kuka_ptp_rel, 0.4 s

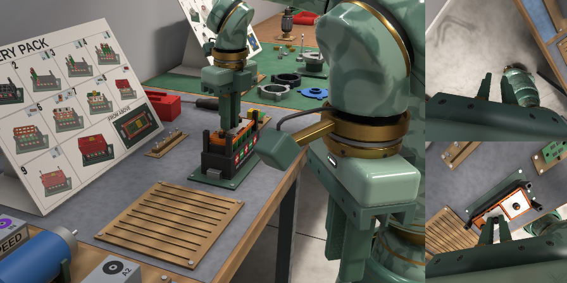R joints 115 22 -100 112 -110 96 -69, 426 -46 95, -1 0 -100, -78 -63 0, 12. L joints 91 96 -61 114 148 -134 78, 365 485 176, 0 0 -100, 14 -99 0, 21. Torso joints 238. Base. Camera 509 838 467, -5 -90 -42, -100 6 0

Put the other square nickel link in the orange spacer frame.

R: PTP_REL {A1 -0.42, A2 -0.11, A3 -0.44, A4 0.27, A5 -0.82, A6 -0.53, A7 0.68}
R: GRIP(8.6)
